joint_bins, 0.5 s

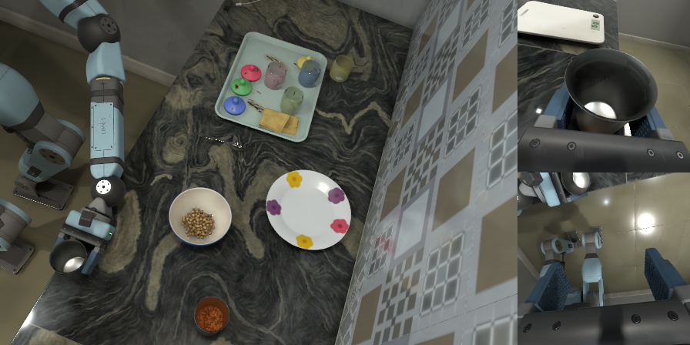R joints 88 62 -76 119 -84 101 -122, 491 -326 346, 0 0 -100, 0 -100 0, 94. L joints 54 -5 -84 56 -44 27 -89, 583 -272 50, 0 -97 -26, -100 0 0, 65. Torso joints 383. Camera 919 -474 1046, -3 51 -86, 93 33 16

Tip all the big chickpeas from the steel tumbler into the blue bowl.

128 128 128 128 128 128 128 255 128 128 128 128 128 128 128 254 128
